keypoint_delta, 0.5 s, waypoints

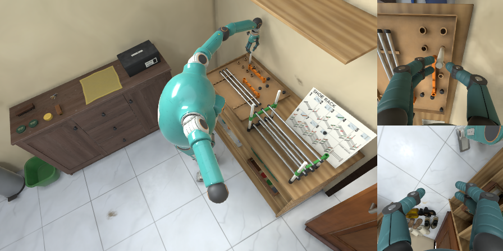R -16 1479 426, -1 100 2, 38 -2 93, 59, tips 0 -39 145, 12 37 146, -12 37 146. L 339 1244 1470, -7 100 -4, 89 8 45, 22, tips 0 20 145, 12 -19 147, -12 -20 146. Base. Camera 2115, -12 84 53, 99 14 0

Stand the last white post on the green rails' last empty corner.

R500500500498500496501499504t500500500i500500500m500500500 L501518500492499497505500503t500499500i500501500m500502501 B500500500
